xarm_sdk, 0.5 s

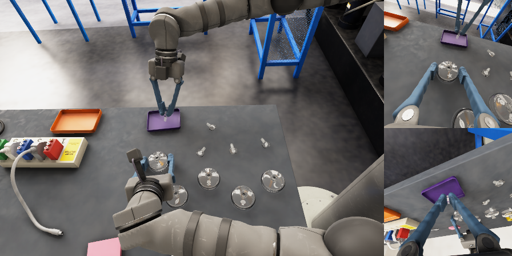R 726 -117 40, 7 41 -91, -98 17 0, 5. L 724 61 24, 14 -81 -57, -98 -18 0, 58. Camera 556 371 581, 12 -61 -78, -99 -10 -7
right.set_servo_cartesian([725.6, -117.5, 40.5, -179.8, 24.8, -99.9])
right.set_gripper_position(32)
left.set_servo_cartesian([723.8, 61.1, 24.4, 179.7, -55.3, -79.5])
left.set_gripper_position(398)

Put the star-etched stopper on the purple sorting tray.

right.set_servo_cartesian([724.2, -117.5, 27.2, -179.8, 24.8, -99.9])
right.set_gripper_position(203)
left.set_servo_cartesian([723.7, 61.1, 23.4, 179.7, -55.1, -79.6])
left.set_gripper_position(332)
